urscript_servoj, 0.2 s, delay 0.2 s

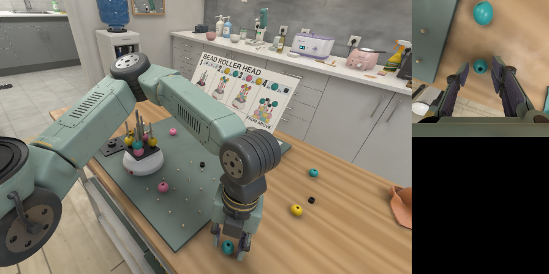R joints -19 109 81 126 70 86 -126, 476 -277 32, -1 0 -100, 31 -95 0, 43. Torso joints 603. Base. Camera 241 -349 470, 69 44 -57, 57 -82 6
servoj([-0.3237, 1.8982, 1.4193, 2.2022, 1.2134, 1.4959, -2.2043])
rq_move(164)
set_torso([0.603])
set_base([0.000, 0.000, 0.0000])

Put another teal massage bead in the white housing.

servoj([-0.3221, 1.8912, 1.4376, 2.2102, 1.2312, 1.4829, -2.2081])
